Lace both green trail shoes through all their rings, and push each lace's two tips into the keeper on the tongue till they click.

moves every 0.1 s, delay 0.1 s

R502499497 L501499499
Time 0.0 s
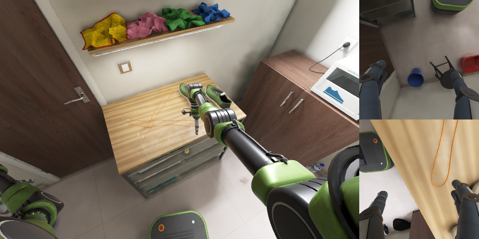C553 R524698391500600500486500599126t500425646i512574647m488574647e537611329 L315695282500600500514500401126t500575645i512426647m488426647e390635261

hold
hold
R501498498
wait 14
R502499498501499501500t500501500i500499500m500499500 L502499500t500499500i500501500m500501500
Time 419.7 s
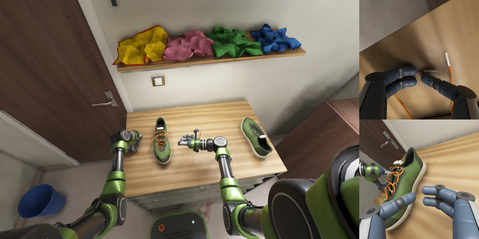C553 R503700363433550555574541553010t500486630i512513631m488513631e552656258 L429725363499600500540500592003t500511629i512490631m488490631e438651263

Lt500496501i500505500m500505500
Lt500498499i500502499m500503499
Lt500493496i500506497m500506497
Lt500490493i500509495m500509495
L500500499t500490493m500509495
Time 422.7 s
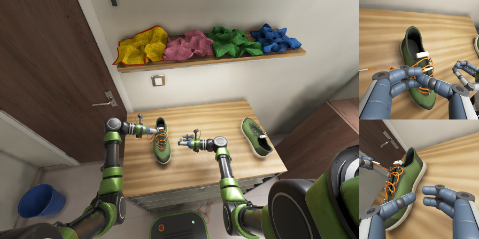C553 R503700363433550555574541553010t500486630i512513631m488513631e552656258 L462686368543580542590466473000t500503627i512497630m488499629e437651264

hold
hold
L501500499
hold
hold
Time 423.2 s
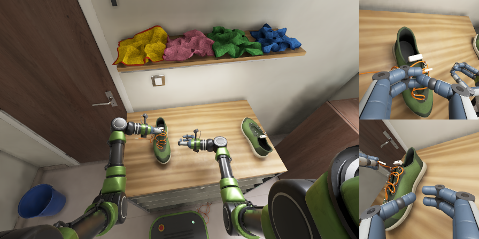C553 R503700363433550555574541553010t500486630i512513631m488513631e552656258 L466687369543579543590467471000t500503627i512497630m488499629e438651265

hold
L500500501500498503500
L499500503499496507500
L499501505499494510500
L499501505499493511500
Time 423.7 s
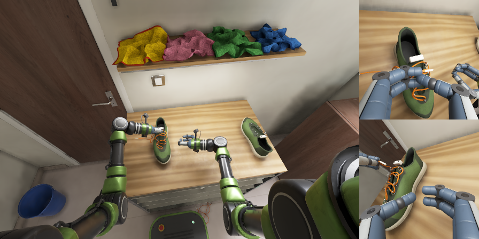C553 R503700363433550555574541553010t500486630i512513631m488513631e552656258 L466687370539581543592470474000t500503627i512497630m488499629e439651265

L499504504500493510500
L499506504500494509500
L499510502500496506500
L500512501
L501513500
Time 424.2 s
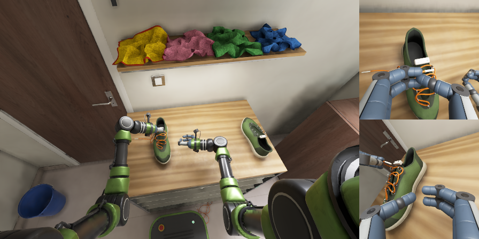C553 R503700363433550555574541553010t500486630i512513631m488513631e552656258 L465690372525586545597482482000t500503627i512497630m488499629e440651264

L503512499
L503508499
hold
hold
hold
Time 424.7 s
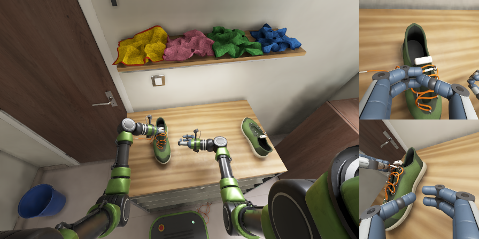C553 R503700363433550555574541553010t500486630i512513631m488513631e552656258 L466694372524586545597482482000t500503627i512497630m488499629e441651264

hold
hold
L502501499
L504502499
L506503499
L506502499
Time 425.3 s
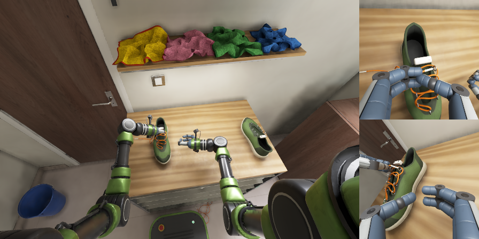C553 R503700363433550555574541553010t500486630i512513631m488513631e552656258 L467695372524586545597482482000t500503627i512497630m488499629e441651264

L506502499
L506502500
hold
hold
hold
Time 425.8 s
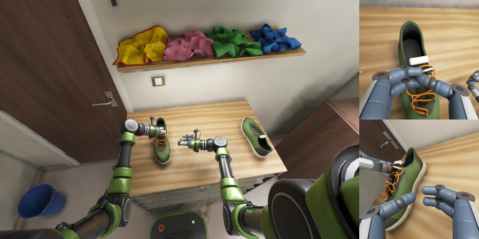C553 R503700363433550555574541553010t500486630i512513631m488513631e552656258 L469696373524586545597482482000t500503627i512497630m488499629e442651264

hold
L501500499500500502500
L502500499500500504500
L503500499499500506500
L503499499499500507500
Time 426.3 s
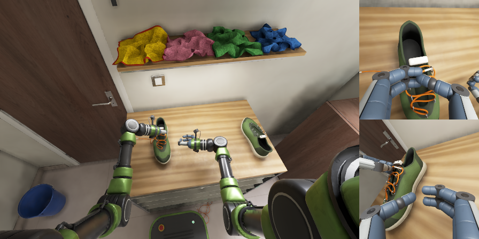C553 R503700363433550555574541553010t500486630i512513631m488513631e552656258 L469696373523586545597484482000t500503627i512497630m488499629e442651264

L502499500498500508500
L502499500498500508500
L502499500498500508500
L502499499498500508500
L502499499499500509500
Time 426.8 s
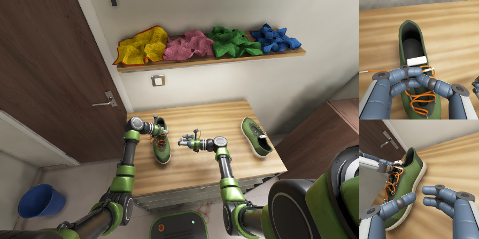C553 R503700363433550555574541553010t500486630i512513631m488513631e552656258 L470696373514589543598494482000t500503627i512497630m488499629e443651265

L502499499499500509500
L503499500498500509500
L503499500498499509500
L503500500498499509500
L503500499498500509500
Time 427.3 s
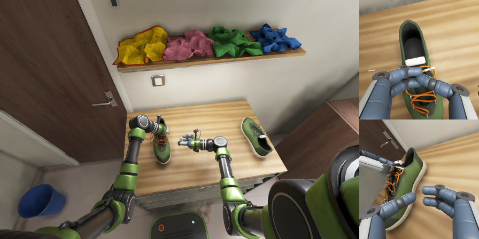C553 R503700363433550555574541553010t500486630i512513631m488513631e552656258 L471696373502591541598505482000t500503627i512497630m488499629e445650267

L503500499498500509500
L504500499498500509500
L503501499498500509500
L504500500498500509500
L502500499
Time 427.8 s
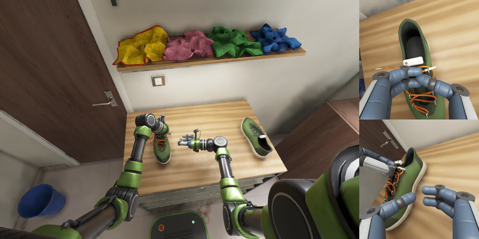C553 R503700363433550555574541553010t500486630i512513631m488513631e552656258 L472697373490592538597517482000t500503627i512497630m488499629e448649269

hold
hold
hold
hold
hold
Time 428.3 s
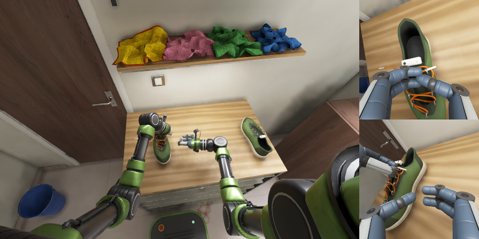C553 R503700363433550555574541553010t500486630i512513631m488513631e552656258 L472697373485592537596522482000t500503627i512497630m488499629e449649270

hold
L499500499
hold
hold
hold
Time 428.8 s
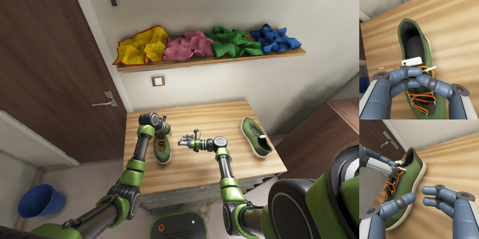C553 R503700363433550555574541553010t500486630i512513631m488513631e552656258 L472697373485592537596522482000t500503627i512497630m488499629e449649270

hold
hold
hold
Lt500493495i500507496m500506496
L499498498t500499499i500501498m500500499
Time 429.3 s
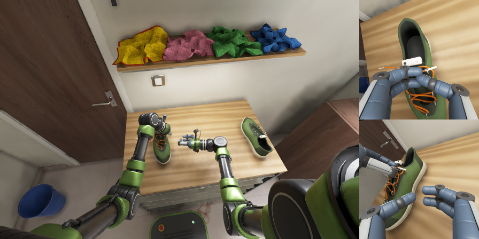C553 R503700363433550555574541553010t500486630i512513631m488513631e552656258 L472697373485592537596522482000t500503627i512497630m488499629e449649270

Lt500505502i500495500m500494501
R499499500500500499500 L498497497t500508503i500493501m500492501
R496497503498497496500 L498494497t500507502
R491495507496493493500 L498491497t500504501
R485492512493487489500 L497488498
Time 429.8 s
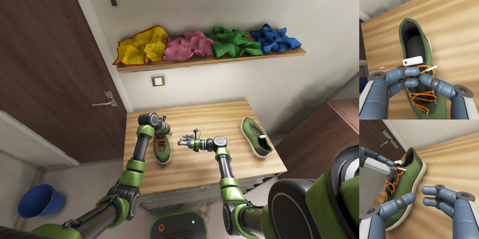C553 R502700363433551555574541553010t500486630i512513631m488513631e552656259 L472696373485592537596522482001t500510629i512491630m488492630e449649270

R481490516491482486500 L495486498
R478488520490478484500 L486486498
R476488522489476484500 L477487498
R475488521488475486500 L472489497
R474489519489476488500 L472490497
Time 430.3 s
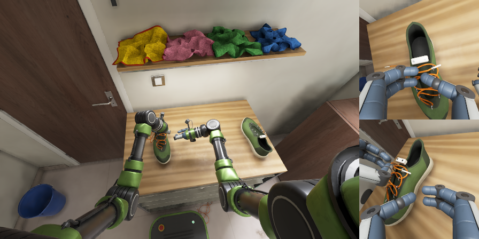C553 R495697370433568531567535566010t500486630i512513631m488513631e550652278 L468691372486592537596522482004t500511629i512490631m488490631e447649270

R473493513491482491500 L480493498
R473497507494488494500
R481500502
R490500499499497499500
hold
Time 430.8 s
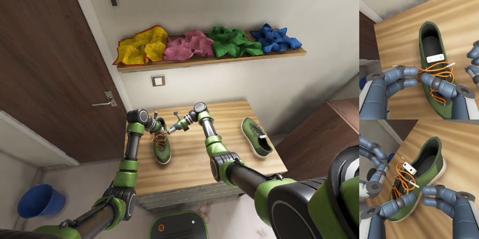C553 R485695374438578507554536576010t500486630i512513631m488513631e544641299 L461689371486592537596522482004t500511629i512490631m488490631e446649269

R499499498
hold
L500500499
R498502499500499500500 L494499498500502498500t500503500i500497500m500497500
R495505499500497500500 L484498497501504495500
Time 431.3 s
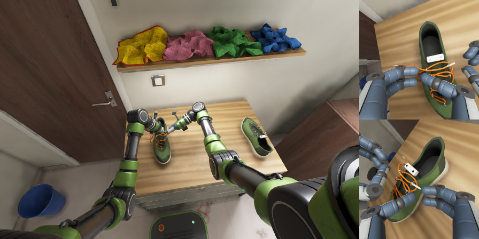C553 R484695374438578506553536577010t500486630i512513631m488513631e543641300 L461689372486592537596522482004t500511629i512490631m488490631e445649269

R492509498500495500500 L470498496501508488500i500497500m500497500
R490510498500495500500 L457499496502513481500
R491510498500495500500 L456504500503519473500
R493508498 L466511507506523466500
R495506498 L482516513509524463500
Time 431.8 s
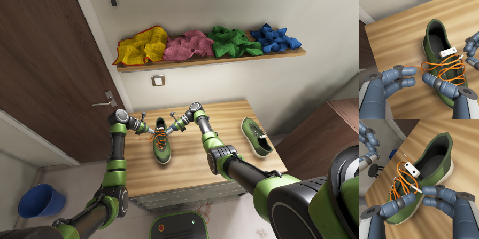C553 R481699374437578502548537580010t500486630i512513631m488513631e541638305 L448690371513591539594501466010t500514629i512487631m488487631e439649269

R496505498 L495518516511522464500
R498504499 L503516516511518469500
L505513513510514475500
Rt500499500 L505510508508510482500
hold
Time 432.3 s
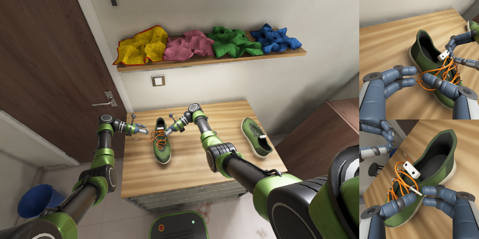C553 R480701374437578502547537580010t500486629i512513631m488513631e540636306 L448696378561569540574469440010t500514629i512487631m488487631e427639285

L502502500
hold
hold
Rt500498501 L501499498500500500500
hold
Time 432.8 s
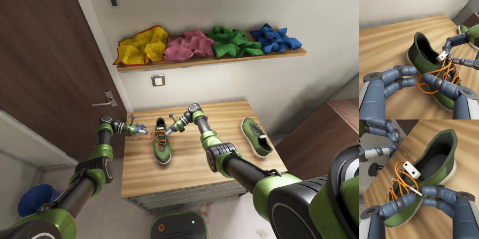C553 R480701374437578502547537580010t500486629i512513631m488513631e540636306 L448697378566564539570466437010t500514629i512487631m488487631e424635291

Rt500501501i500497500m500497500 L501499499
R500499498t500504501i500495500m500495500
R500499497i500495500m500495500
Rt500505500i500495500m500495500
Rt500505500i500495500m500495500
Rt500505500i500495500m500495500
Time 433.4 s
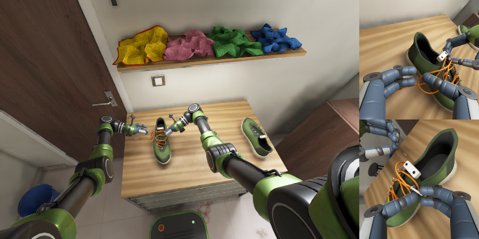C553 R480701374437578502547537580001t500490630i512508631m488508631e540637306 L449697378566564539570466437010t500514629i512487631m488487631e424634291

Rt500505500i500495500m500495500
Rt500505500i500495500m500495500
Rt500503498i500497498m500497498
Rt500504497i500495497m500496497
Rt500504497m500496497
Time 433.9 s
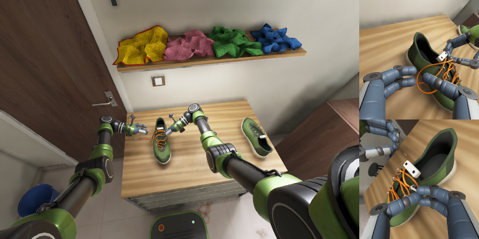C553 R480701374437578502547537580000t500496630i512504633m488504632e540637306 L449697378566564539570466437010t500514629i512487631m488487631e424634291

Rm500496498
hold
R504498499
R508497499
R516496498501500500500
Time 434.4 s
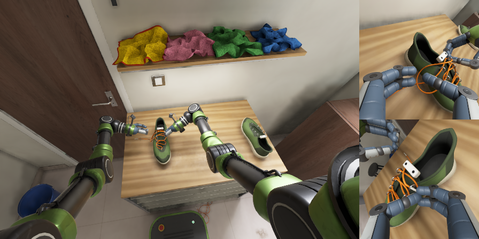C553 R480701374437578502547537580000t500496629i512504632m488503631e540637306 L449697378566564539570466437010t500514629i512487631m488487631e424634291

R523494497502500500500
R528493496503501500500
R528493496
R521495496502501500500
hold
